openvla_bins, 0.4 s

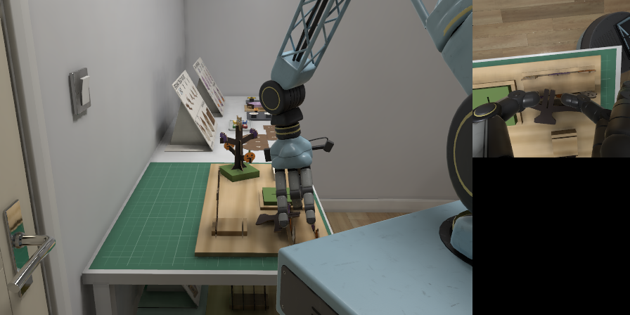R 158 114 1098, 18 94 27, -16 30 -94, 35, tips 0 -31 157, 30 125 157, 0 27 160, -30 125 157. Camera 538, 0 -95 -32

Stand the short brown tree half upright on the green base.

128 128 128 128 128 128 62 128 126 127 128 128 127 128 128 127 128 128 127
